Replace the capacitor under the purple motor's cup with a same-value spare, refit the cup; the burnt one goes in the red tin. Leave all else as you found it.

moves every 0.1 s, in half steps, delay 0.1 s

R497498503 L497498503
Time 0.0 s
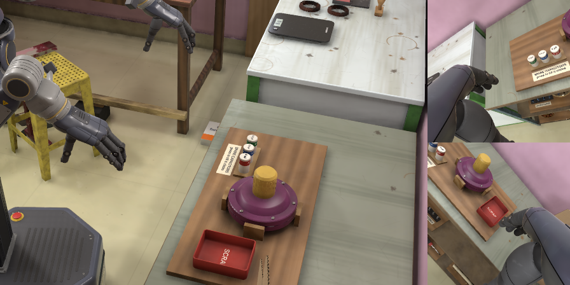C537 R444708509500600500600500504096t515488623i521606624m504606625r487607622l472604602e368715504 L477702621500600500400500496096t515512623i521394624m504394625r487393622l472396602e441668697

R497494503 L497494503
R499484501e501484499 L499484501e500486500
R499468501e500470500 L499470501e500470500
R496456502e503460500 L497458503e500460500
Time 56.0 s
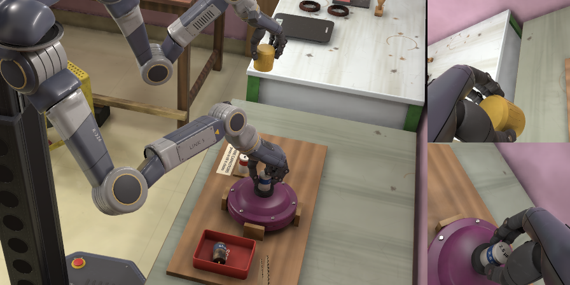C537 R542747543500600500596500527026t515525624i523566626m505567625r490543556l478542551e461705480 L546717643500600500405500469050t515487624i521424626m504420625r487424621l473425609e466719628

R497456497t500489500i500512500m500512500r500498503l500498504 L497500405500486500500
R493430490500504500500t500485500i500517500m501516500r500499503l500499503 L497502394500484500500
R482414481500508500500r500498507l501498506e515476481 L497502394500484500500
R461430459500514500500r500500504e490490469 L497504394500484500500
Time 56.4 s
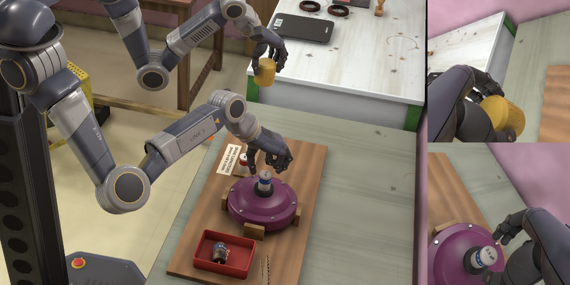C537 R541736542500600500597500525052t515514624i523580626m506580625r490542559l478540554e463703479 L545717622500600500409500459050t515487624i521424626m504420625r487424621l473425609e466720622

R441456437500520500500r500500504l500500503e459510465 L497502394500484500500
R430474425500524500500r500500502l500500502 L495502393499484501500
R429482421499524501500r500500502l500500502 L495502393499484501500
R429486421499524501500 L497502394500484500500
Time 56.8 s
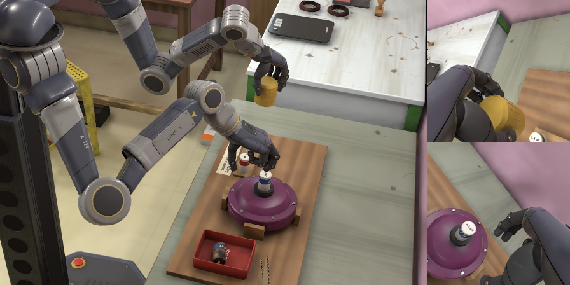C537 R528726528501600500600499510060t515509624i523584626m506584625r490541564l478540558e455704471 L545718599500600500415499448050t515487624i521424626m504420625r487424621l473425609e470718616

R429486421499524501500r500499502e423524481 L497502397500484500500
R427486422500524503500e422520485 L497504397500486500500
R427486422500524503500e420520492 L497504397500486500500
R427488422499524501500e419518499 L497502397499484499500
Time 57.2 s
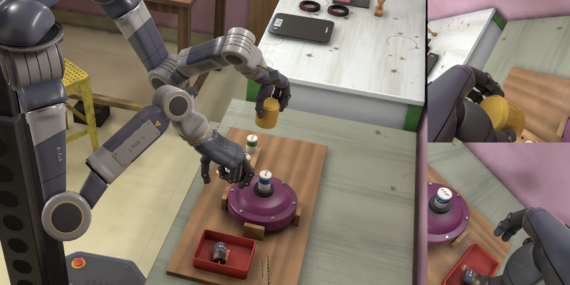C537 R513723511501600501600499492061t515509624i523584626m506584625r490540566l479539559e437710467 L545719575500600500422500438050t515487624i521424626m504420625r487424621l473425609e478714606

R427488422499524501500e418514503 L498502395497484500500
R427486422499524501500e418510509 L497504397499484501500e516460420
R429486424499524501500e420506513 L497508402500480500500
R432486429500524503500 L498524425499470499500
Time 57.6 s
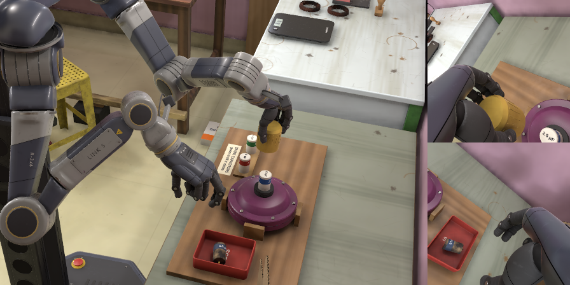C537 R496719491501600500596499471061t515509624i523584626m506584625r490540566l479539559e414714469 L545721549499600501432500426050t515487624i521424626m504420625r487424621l473425609e484704586

R439488439500520503500 L499542453499460499500
R456492457499514501500 L498550479499458499500
R472494474499510501500 L497548497499460499500
R485496489 L499546504499462501500
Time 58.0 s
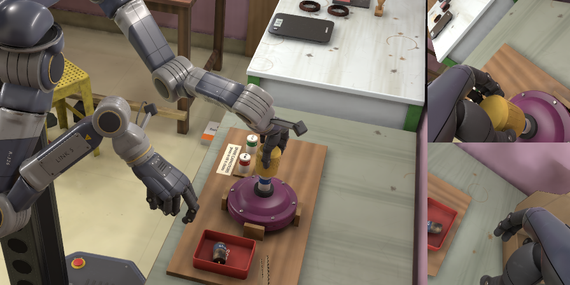C537 R486717481500600500592500460061t515509624i523584626m506584625r490540566l479539559e403714473 L544731542500600500458500409050t515487624i521424626m504420625r487424621l473425609e484698576

L500544503499464501500
L499534501499472499500
R499500501 L497522503499480499500
L497510503500490500500
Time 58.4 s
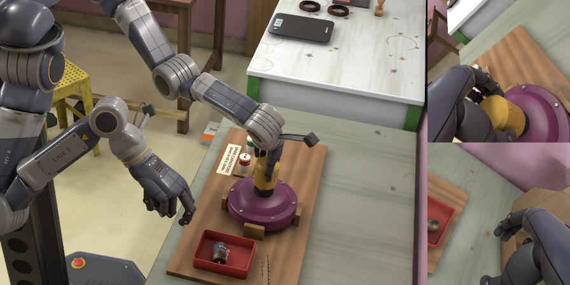C537 R486717480500600500591500460061t515509624i523584626m506584625r490540566l479539559e403714473 L544739542500600500477500403050t515487624i521424626m504420625r487424621l473425609e484694572

hold
hold
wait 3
R499500504
hold
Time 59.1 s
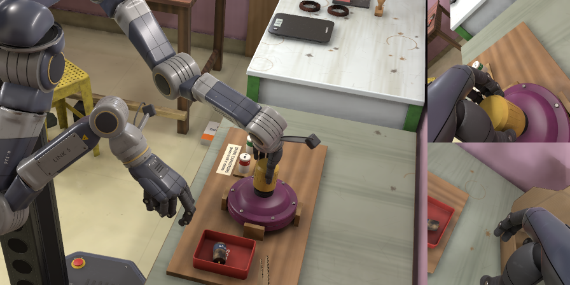C537 R486717480500600500591500460061t515509624i523584626m506584625r490540566l479539559e403714473 L544740542500600500480500402050t515487624i521424626m504420625r487424621l473425609e485693572

hold
R499498504
hold
hold
L499504504
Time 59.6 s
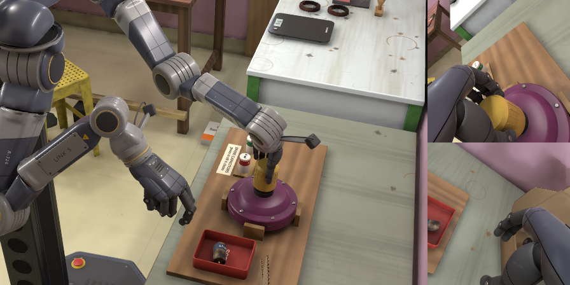C537 R486717480500600500591500460061t515509624i523584626m506584625r490540566l479539559e403714473 L544740542500600500480500402050t515487624i521424626m504420625r487424621l473425609e485693572

L500508506
L499512504
L499512501
L499512501
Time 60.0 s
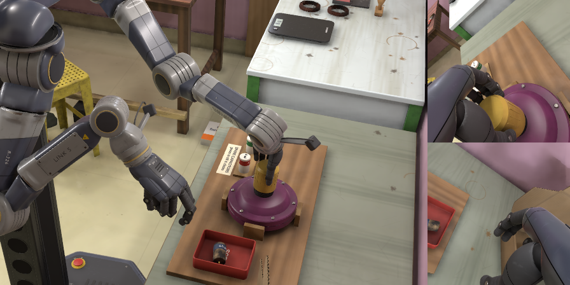C537 R486717480500600500591500460061t515509624i523584626m506584625r490540566l479539559e403714473 L545741543499600500480500402050t515487624i521424626m504420625r487424621l473425609e485693572

L497508503
L497504503
hold
L500500503
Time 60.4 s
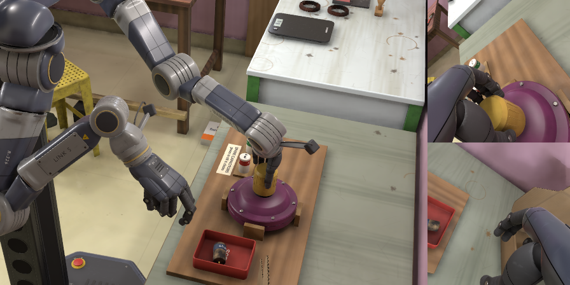C537 R486717480500600500591500460061t515509624i523584626m506584625r490540566l479539559e403714473 L544744543499600500480500402050t515487624i521424625m504420625r487424621l473425609e484693572

hold
hold
L500500500499522499500
L500500497499550499500
L498500496500576500500
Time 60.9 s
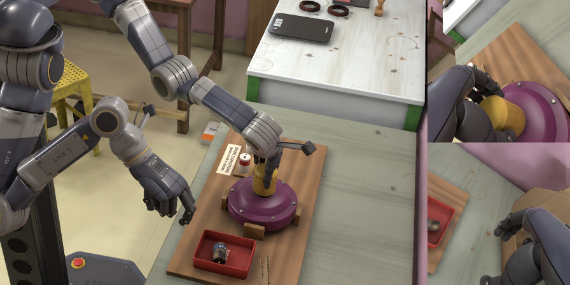C537 R486717480500600500591500460061t515509624i523584626m506584625r490540566l479539559e403714473 L544744542500600500468500405050t514487624i521424625m504420625r487424621l473425609e483695573

L495500493500596500500
L493500493499606499500
L491500495499608499500
L490500496500608500500
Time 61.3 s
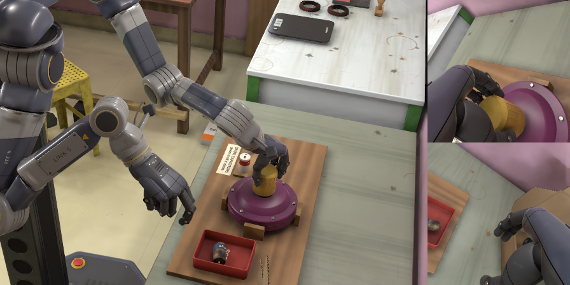C537 R486717481500600500591500460061t515509624i523584626m506584625r490540566l479539559e403714473 L543744541500600500409500458050t515487624i521424625m504420625r487425621l473425609e474713592

L487500496500608500500
L486500501500608500500
L486500503499608499500
L487500505499606499500e498506547
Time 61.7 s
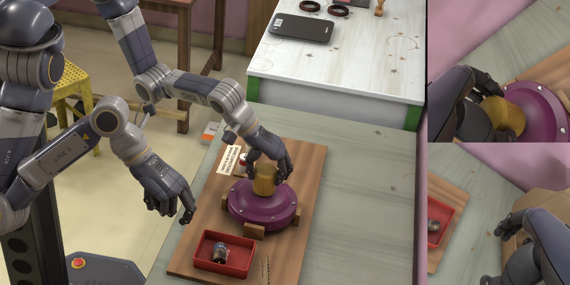C537 R486717480500600500591500460061t515509624i523584626m506584625r490540566l479539559e403714473 L541744540500600500408500538050t515487624i521424625m504420625r487425621l473425609e467719605

L488500508500606500500
L489500509500608500500
L491500510500608500500
L492500512501606501500
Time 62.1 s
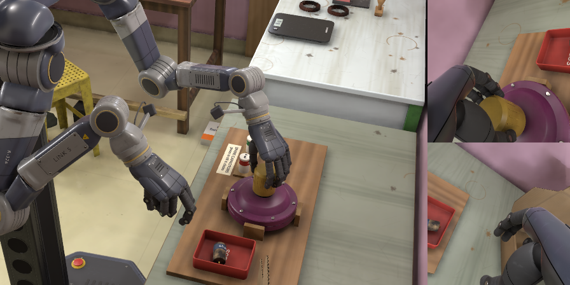C537 R486717480500600500591500459061t515509624i523584626m506584625r490540566l479539559e403714473 L539744542501600500464500593050t515487624i521424626m504420625r487424621l473425609e474716611

L493500513500606503500
L496500513500608503500
L498500514500604500500
L499498513500584500500
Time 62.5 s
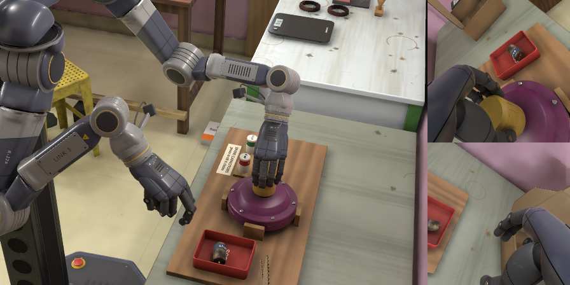C537 R486717480500600500591500459061t515509624i523584626m506584625r490540566l479539559e403714473 L539744544500600500542500591049t515487624i521424626m504420625r487424621l473425609e491704609

L499498510500560500500
L497498506500532500500
L496498504501512501500
hold
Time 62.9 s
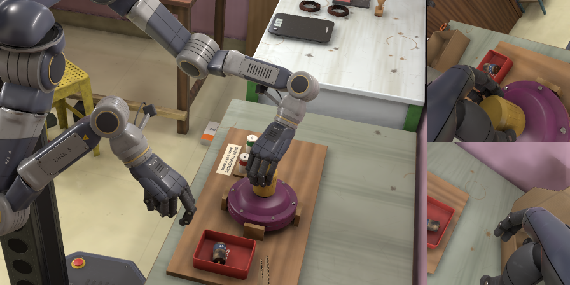C537 R486717480500600500591500460061t515509624i523584626m506584625r490540566l479539559e403714473 L539744545500600499566501575050t515487624i521424626m504420625r487424621l473425609e497697604

hold
L499498501501498499500t499492500i501502500m500503500r500502500
L500498500t500497500i500501500m500501500r500501500
L504500498500496500500t500501500i500499500m500499500r500499500l500499500
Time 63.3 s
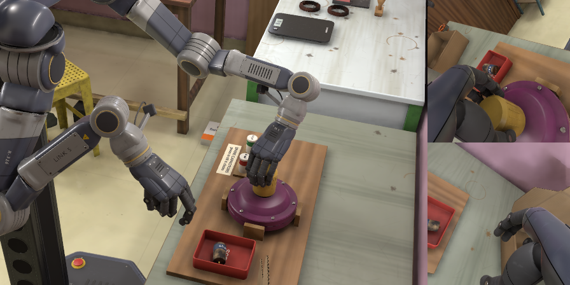C537 R486717480500600500591500460061t515509624i523584626m506584625r490540566l479539559e403714473 L539744544500600500566500575050t515487624i522424626m504419625r487424621l473425609e497696604

L508500497500494500500t500502500i499498500m500498500r500498500l500497500
L508500494501478499500t499503500i499496500m500497500r500496500l500496500
L507502495503458497500t499504500i499496500m500496500r500495500l500495500
L503502497506430497500t500508500i499490500m500493500r500490500l501490500
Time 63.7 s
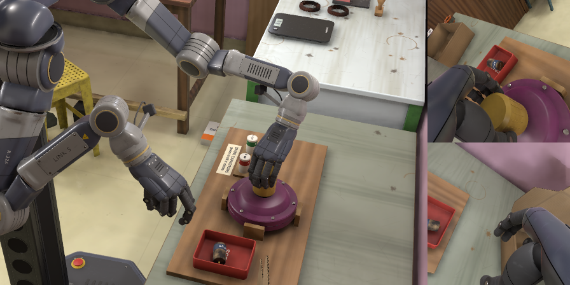C537 R486717480500600500591500460061t515509624i523584626m506584625r490540566l479539559e403714473 L541744543500600501557499582056t515490624i521420626m504417625r487421622l473422609e497697604

L499500499507408495500t500505500i500490499m500496500
L497498500508400497500i500493499l500494500
L499496499508396500500i500499500l500498500
L500498497507396501500t500499500i500502500l499497499
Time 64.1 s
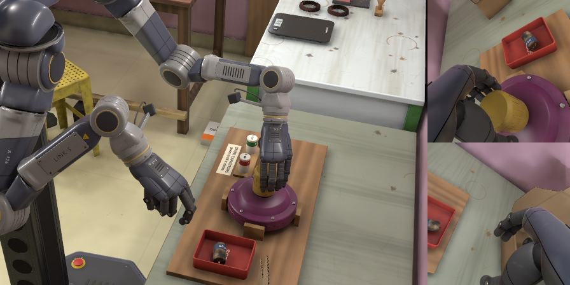C537 R486717481500600500591500460061t515509624i523584626m506584625r490540566l479539559e403714473 L541744543499600507491493599069t515495625i521410625m504412625r487412622l473412609e485709610

L500500497506398503500
L501500499506398505500
L503500500506396505500
L501500501505396507500
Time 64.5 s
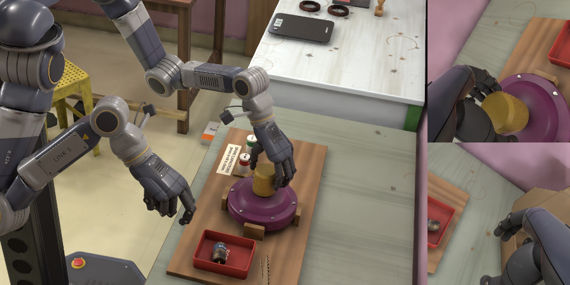C537 R486717480500600500591500460061t515509624i523584626m506584625r490540566l479539559e403714473 L542744543490599507424487563067t515494624i521412625m504412625r487412622l473413610e476715608

L501498501505398507500
L503498503503398508500
L502500504502396510500e524476454
L500500506499396510500
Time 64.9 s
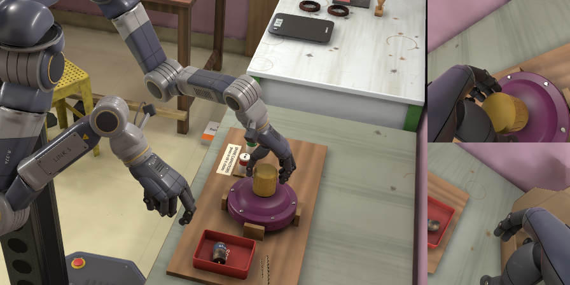C537 R486717480500600500591500460061t515509624i523584626m506584625r490540566l479539559e403714473 L542744543481598497402481491067t515494624i521412625m504412625r487412621l473413610e476714600

L499500507498396509500
L497500506496396507500
L495498506495398506500
L495498506493398505500
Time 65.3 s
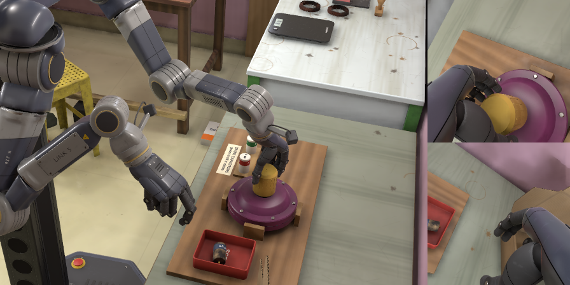C537 R486717480500600500591500460061t515509624i523584626m506584625r490540566l479539559e403714473 L542744543486596478447474419067t515494624i521412625m504412625r487412621l473413610e481707587

L495500506492398503500
L493500507492398500500
L492498506493400499500
L493498505494418500500
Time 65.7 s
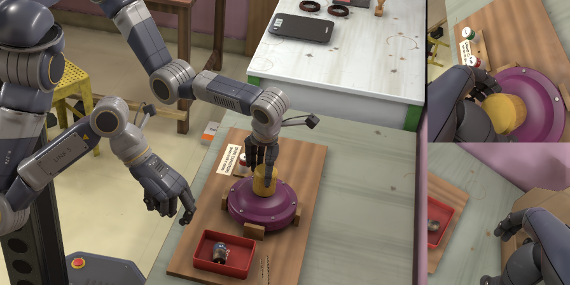C537 R486717480500600500591500460061t515509624i523584626m506584625r490540566l479539559e403714473 L542744544507595468519468407067t515494624i521412625m504412625r487412622l473413610e482701579

L494498503496442499500
L497498503499470499500
hold
hold
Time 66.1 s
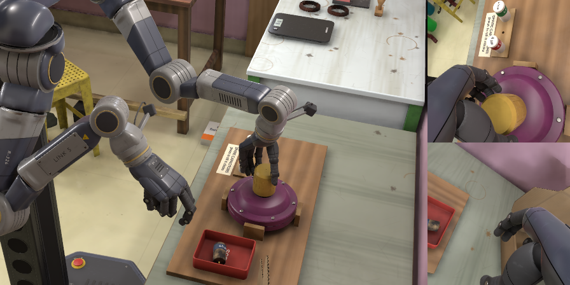C537 R486717480500600500591500460061t515509624i523584626m506584625r490540566l479539559e403714473 L542744544515594470543466416067t515494624i521412625m504412625r487412621l473413610e482700577

L499500504499500499500t500496500i500505500m500504500r500504500l499500499
Lt500490500i500506500m500511500r500505500l499507499
L499500501499502501500i500506500r500505500
L499498501499506501500t500502500i500505500m500505500r500505500
